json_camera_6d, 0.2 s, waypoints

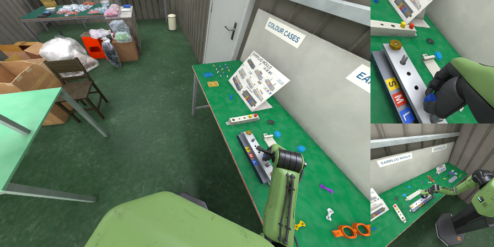R 406 170 623, -1 58 81, 72 -56 41, 10, tips 16 34 124, 23 60 125, 6 59 125, -10 43 56. Base. Camera 691, 0 -58 -81
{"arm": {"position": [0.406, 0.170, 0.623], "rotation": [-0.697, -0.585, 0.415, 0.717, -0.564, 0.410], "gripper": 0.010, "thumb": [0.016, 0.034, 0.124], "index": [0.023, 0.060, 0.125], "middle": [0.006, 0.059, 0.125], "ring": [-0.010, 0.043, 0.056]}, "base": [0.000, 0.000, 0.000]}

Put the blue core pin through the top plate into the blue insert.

{"arm": {"position": [0.406, 0.173, 0.627], "rotation": [-0.702, -0.580, 0.413, 0.712, -0.568, 0.413], "gripper": 0.000, "thumb": [0.016, 0.047, 0.120], "index": [0.023, 0.055, 0.123], "middle": [0.006, 0.051, 0.121], "ring": [-0.010, 0.043, 0.056]}, "base": [0.000, 0.000, -0.001]}
